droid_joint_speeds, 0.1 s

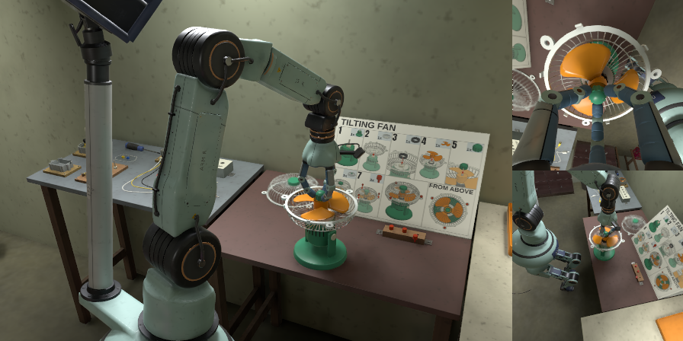R joints 7 0 111 2 57 171, 387 -49 194, -1 0 -100, -100 -2 1, 23, tips 0 -19 146, 17 10 147, -17 10 146. Torso joints 130. Base. Camera -505 -633 797, 66 60 -45, 65 -76 -5

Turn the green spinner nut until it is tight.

[0.00, 0.00, 0.00, 0.00, 0.00, 0.00, 0.85, 0.000, -0.031, 0.001, 0.041, 0.020, 0.011, -0.041, 0.031, 0.011, 0.000, 0.000, 0.000, 0.00]
